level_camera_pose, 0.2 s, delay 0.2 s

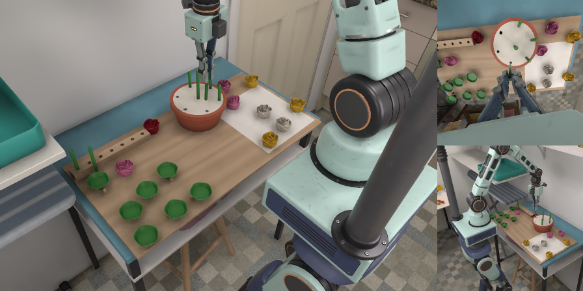R -14 583 837, 1 100 0, 61 -1 80, 8. Base. Camera 1586, 2 72 70, 100 -3 0
R496646459501600500561499580008 B500500500

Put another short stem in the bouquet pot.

R497653459501600500561499580001
